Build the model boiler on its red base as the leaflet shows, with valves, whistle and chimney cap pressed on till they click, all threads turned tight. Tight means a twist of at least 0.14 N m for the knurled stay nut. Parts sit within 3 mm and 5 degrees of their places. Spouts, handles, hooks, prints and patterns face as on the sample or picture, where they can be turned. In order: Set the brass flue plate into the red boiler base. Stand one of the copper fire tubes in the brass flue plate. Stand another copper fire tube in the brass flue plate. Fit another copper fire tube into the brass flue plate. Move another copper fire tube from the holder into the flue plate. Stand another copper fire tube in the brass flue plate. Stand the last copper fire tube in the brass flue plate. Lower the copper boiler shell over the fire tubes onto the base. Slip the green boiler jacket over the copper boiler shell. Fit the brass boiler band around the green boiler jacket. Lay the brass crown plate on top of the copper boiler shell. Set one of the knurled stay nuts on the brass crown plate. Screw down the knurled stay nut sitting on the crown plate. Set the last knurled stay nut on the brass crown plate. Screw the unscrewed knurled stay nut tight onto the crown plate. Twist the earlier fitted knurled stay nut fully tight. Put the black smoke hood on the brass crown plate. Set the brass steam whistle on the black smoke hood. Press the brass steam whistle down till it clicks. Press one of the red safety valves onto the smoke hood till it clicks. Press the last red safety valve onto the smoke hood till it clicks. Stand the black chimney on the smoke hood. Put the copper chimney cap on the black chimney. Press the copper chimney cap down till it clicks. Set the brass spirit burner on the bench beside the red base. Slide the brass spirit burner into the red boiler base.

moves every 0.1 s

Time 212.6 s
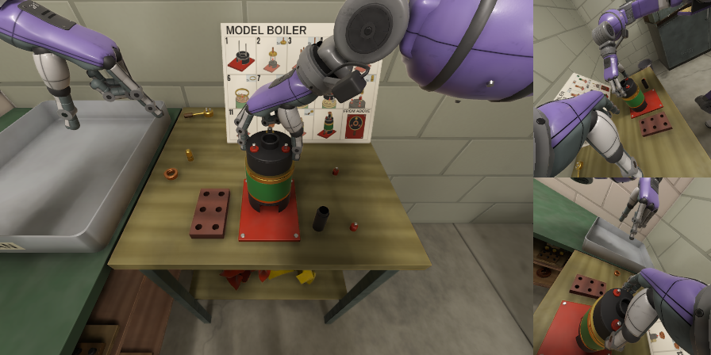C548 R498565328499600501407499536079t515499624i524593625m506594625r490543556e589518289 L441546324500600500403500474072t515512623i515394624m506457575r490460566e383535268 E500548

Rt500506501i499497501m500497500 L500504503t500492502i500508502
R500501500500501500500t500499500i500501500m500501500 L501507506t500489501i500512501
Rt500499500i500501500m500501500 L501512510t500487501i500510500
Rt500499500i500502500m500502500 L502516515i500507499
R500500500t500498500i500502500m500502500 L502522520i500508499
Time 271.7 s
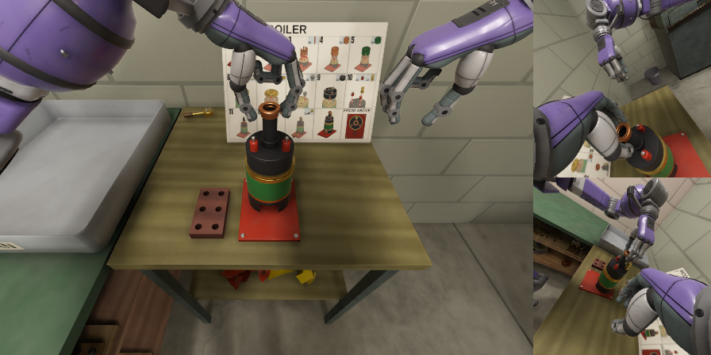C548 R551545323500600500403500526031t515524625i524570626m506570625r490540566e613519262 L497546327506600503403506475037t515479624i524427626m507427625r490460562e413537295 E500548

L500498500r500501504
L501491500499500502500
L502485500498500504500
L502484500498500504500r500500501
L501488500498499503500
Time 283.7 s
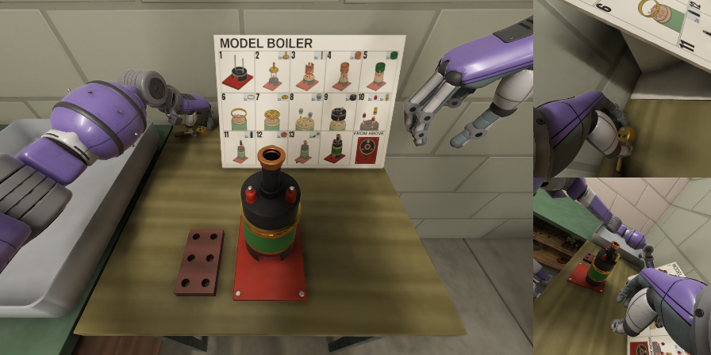C548 R554545311500600500403500526031t515524625i524570626m506570625r490540566e618521251 L448599390490597521438510422027t515476625i524434626m506433625r490460566e416556292 E500548

Lt500501500m500505500
Lt500495499i500504499m500501500
Lt501487497i499507498m500502498r500499498
Lr500500497
Lt501487497i499507498m500504498r500500497
Lt501487497i499508498r500500497
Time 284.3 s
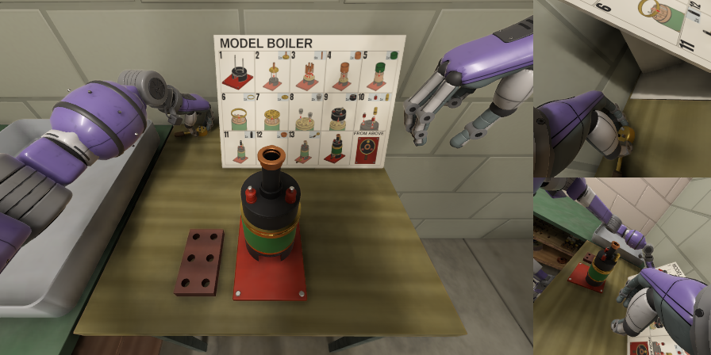C548 R554545311500600500403500526031t515524625i524570626m506570625r490540566e618522251 L448599390490597521438510422025t515475624i524435626m506434625r490460563e416556292 E500548

L500499499m500505499r500500497
L499492495t501486497r500500497
L498484489500501500500t502486497i499509498m500505498r500500497e484494494
L497476475500502500500r500499497
L495472462500503500500t502485496m500506497
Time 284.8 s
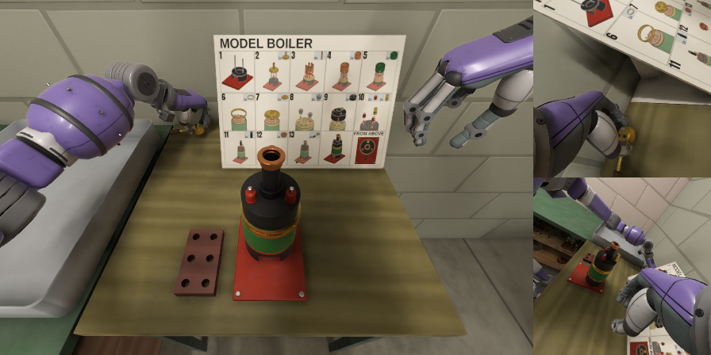C548 R554546311500600500403500526031t515524625i524570626m506570625r490540566e618522251 L447592383490597521436510424025t515475624i524435626m506435625r490459558e410555289 E500548

L494469453500504500500t502483496i498510497r500499498
L494468451499504500500t502482495m500506498r500499499
L494467449499504500500i498511496r500499499
L494468449499504500500r500499499
L493467449499504500500e469483470
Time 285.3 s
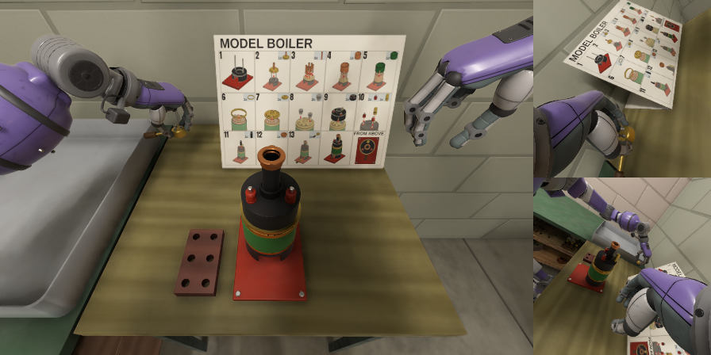C548 R554546311500600500403500526031t515524625i524570626m506570625r490540566e618522251 L444576358491597522431510428024t515474624i524435626m506436624r490457556e391552274 E500548

L494467450499504499500e471482469
L494468450499504499500e474480469
L494467450499504500500
L493466450499504500500
L493467450499504500500
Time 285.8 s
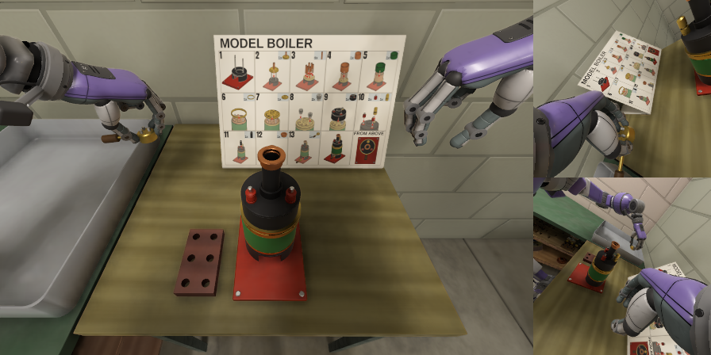C548 R554545311500600500403500526031t515524625i524570626m506570625r490540566e618522251 L440560333493597523427511433024t515474624i524435626m506436624r490457556e378541258 E500548

L494469452499503500500
L495471456499503499500
L496475463500503499500
L496480470500503500500
L497485478
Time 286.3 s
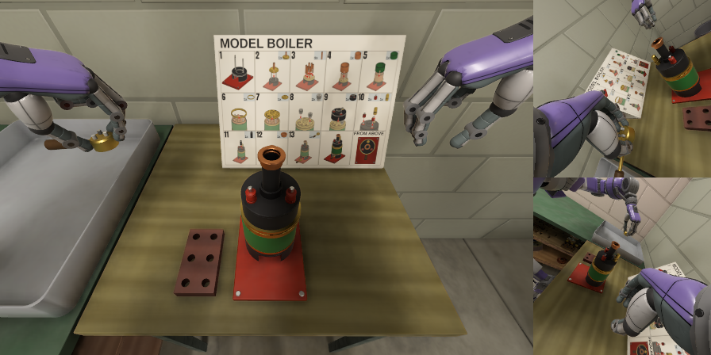C548 R554545311500600500403500526031t515524625i524570626m506570625r490540566e618522251 L438547314494597523424511436024t515474624i524435626m506436624r490457556e372532242 E500548

L498490486499501500500
L499494493
hold
Lm500504499
L500500500
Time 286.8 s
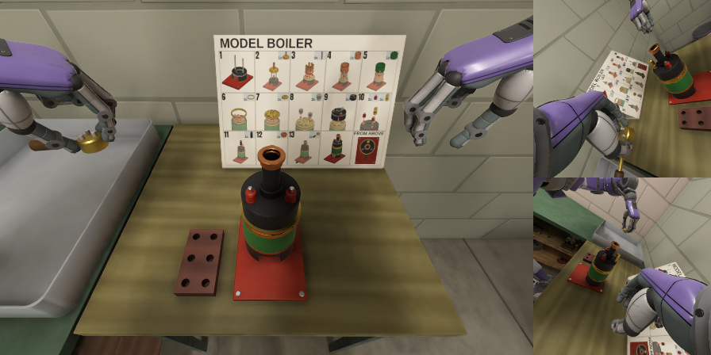C548 R554545311500600500403500526031t515524625i524570626m506570625r490540566e618522251 L438545311494597523423510437024t515474624i524435626m506436624r490457556e371530240 E500548

B499500500
B490500500
B476500500
B460500500
B448500499
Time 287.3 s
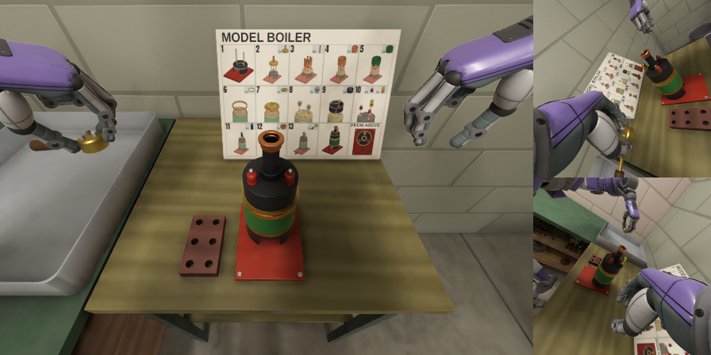C548 R554545311500600500403500526031t515524625i524570626m506570625r490540566e618521253 L438546311494597522423510437024t515474624i524435626m506436624r490457556e371530242 E500548

B446500499
B451500499
B464500500
B481500500
hold
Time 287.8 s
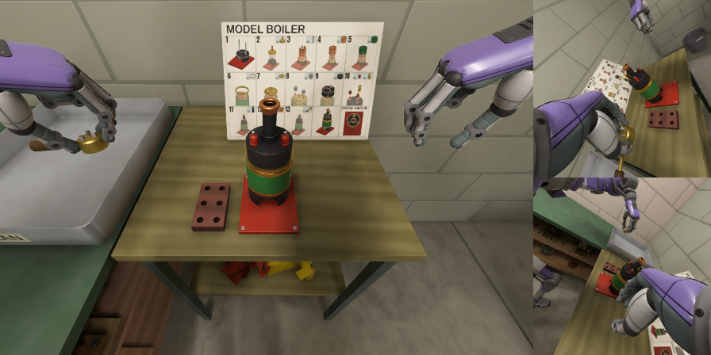C548 R554545311500600501403500526031t515524625i524570626m506570625r490540566e618522252 L438545311494597523423510437024t515474624i524435626m506436624r490457556e371530241 E500548

hold
hold
hold
hold
hold
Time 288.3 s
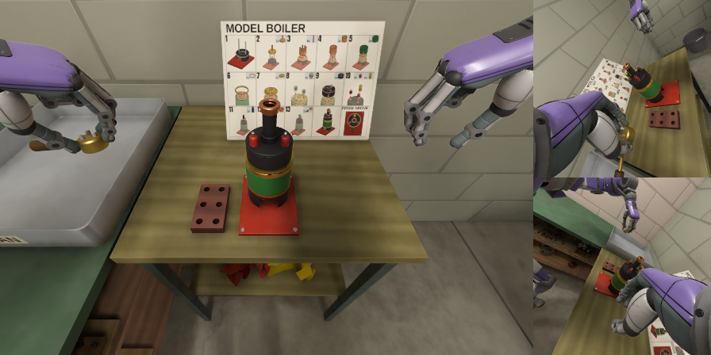C548 R554545311500600500403500526031t515524625i524570626m506570625r490540566e618522251 L438545311494597523423510437024t515474624i524435626m506436624r490457556e371530240 E500548

hold
L502505507500496500500
L505511515500491500500
L509518525500486500500
L510521530500482500500
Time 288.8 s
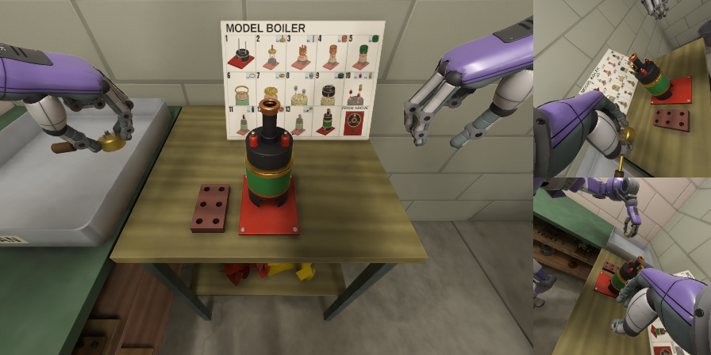C548 R554545311500600500403500526031t515524625i524570626m506570625r490540566e618521251 L440551318491597521433510427024t515474624i524435626m506436624r490457556e373533246 E500548

L511523533500481500500
L511523534501480500500
L511523533501480500500
L511523534501480500500
L511523534500480501500
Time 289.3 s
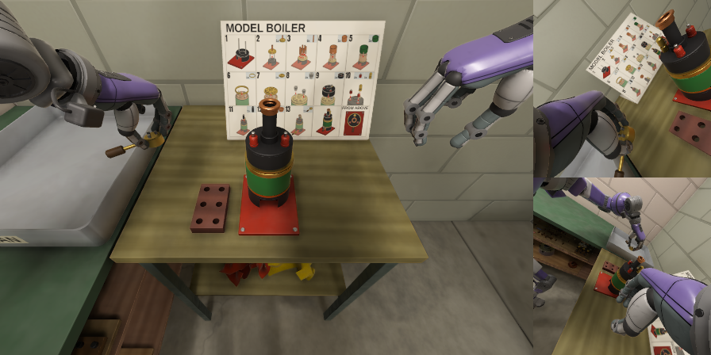C548 R554545311500600500403500526031t515524625i524570626m506570625r490540566e618521251 L445563335485597517462510408024t515474624i524435626m506436624r490457556e382544265 E500548

L511523533500480501500
L511523533501481501500
L510524534501481500500e529513528
L510524534501480500500e531511527
L510523534501480500500e533510526
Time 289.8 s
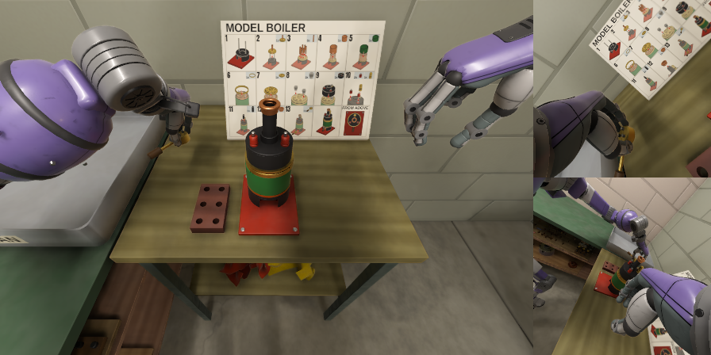C548 R554545311500600500403500526031t515524625i524570626m506570625r490540566e618522251 L450575351480597511496510401024t515474624i524435626m506436624r490457556e397552280 E500548

L511524534501480501500
L510524534500480501500
L510526532500480500500
L508527528501481500500
L506530521501482500500i498513496m500504499
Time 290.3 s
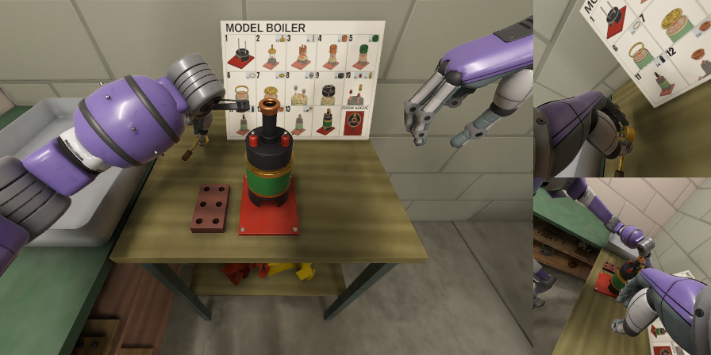C548 R554545311500600500403500526031t515524625i524570626m506570625r490540566e618521251 L455588367477597503530510405024t515474624i524435626m506436624r490457556e416557291 E500548

L504528514501485501500
L502523507500490501500
L501516502
L500509500
L499503500501500500500
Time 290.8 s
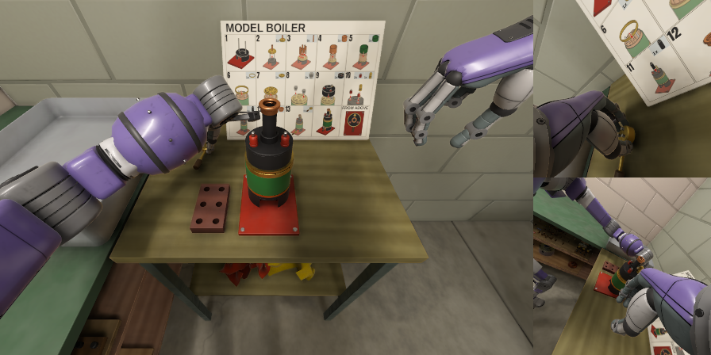C548 R554545311500600500403500526031t515524625i524570626m506570625r490540566e618521251 L456597369476597500541510409024t515474624i524435626m506435625r490457556e424561293 E500548

hold
hold
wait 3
L500500500500500498500
L500500501499502495500
L500500501499502494500
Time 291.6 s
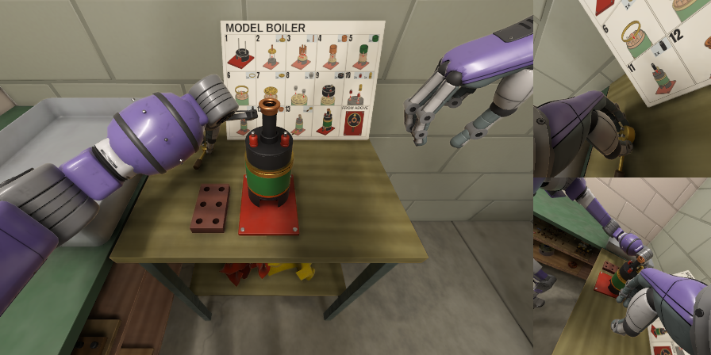C548 R554545311500600500403500526031t515524625i524570626m506570625r490540566e618521251 L456597370481598501540508409024t515474624i524435626m506435625r490457556e423561292 E500548

L499502501e494498498
L500504500
L500504500
L500503500
hold
